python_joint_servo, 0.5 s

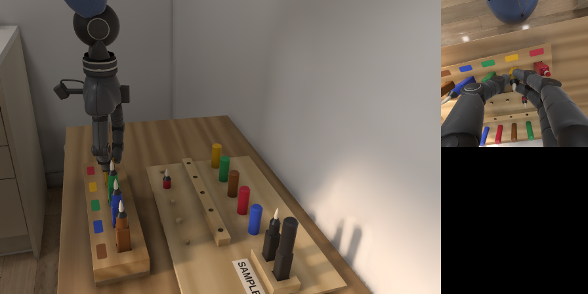R joints 117 15 -112 122 -64 15 106, 577 47 112, 0 0 -100, 2 100 0, 3, tips 0 -18 178, 15 5 177, -15 9 177. Torso joints 591. Camera 718 -651 517, 11 87 -47, 99 -9 6
arm.servo_j([2.050, 0.268, -1.953, 2.130, -1.123, 0.260, 1.856])
arm.gripper.move(0.003)
arm.move_thumb(0.000, -0.018, 0.178)
arm.move_index(0.015, 0.005, 0.177)
arm.move_middle(-0.015, 0.009, 0.177)
torso.move(0.591)

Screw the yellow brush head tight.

arm.servo_j([2.026, 0.278, -1.923, 2.128, -1.156, 0.255, 2.280])
arm.gripper.move(0.000)
arm.move_thumb(0.000, -0.002, 0.171)
arm.move_index(0.015, 0.000, 0.173)
arm.move_middle(-0.015, -0.005, 0.170)
